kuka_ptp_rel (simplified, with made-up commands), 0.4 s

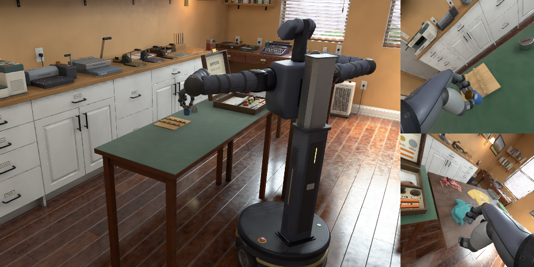R joints 125 84 -118 120 60 -61 53, 520 -398 983, 17 -3 -98, 97 -16 18, 39, tips 15 20 124, 24 74 126, 7 74 125, -10 40 66, -21 39 59. L joints 87 95 -90 130 52 -77 77, 418 450 904, 0 1 -100, -79 -61 -1, 17, tips 15 -29 124, 24 -62 125, 6 -61 125, -10 -43 56, -22 -42 51. Torso joints 613. Base. Camera -1413 1160 1510, 85 -37 -37, -39 -92 3

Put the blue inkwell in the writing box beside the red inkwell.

R: PTP_REL {A1 -0.08, A2 0.06, A3 -0.06, A4 0.05, A5 -0.14, A6 0.10, A7 0.07}
R: GRIP(39.2)
L: PTP_REL {A1 -0.56, A2 -14.08, A3 1.22, A4 1.00, A5 -0.75, A6 -5.26, A7 5.46}
L: GRIP(2.7)
SET_torso({t1 0.9})
